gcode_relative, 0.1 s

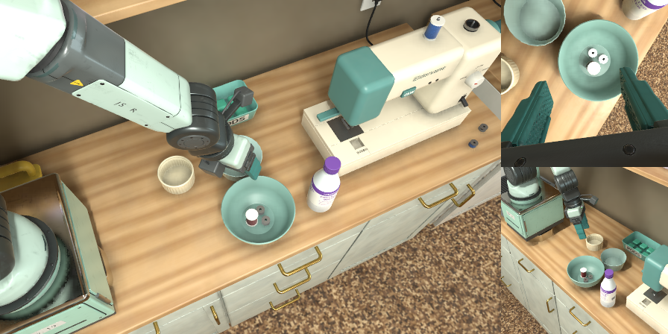R 414 -11 251, 30 9 -95, 63 -77 13, 70. Camera 285 -355 892, 21 45 -87, 91 -42 0

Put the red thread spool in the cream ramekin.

G91 G1 X0.7 Y-1.1 Z-11.2 A0.7 B-1.7 C-3.6 S65.0
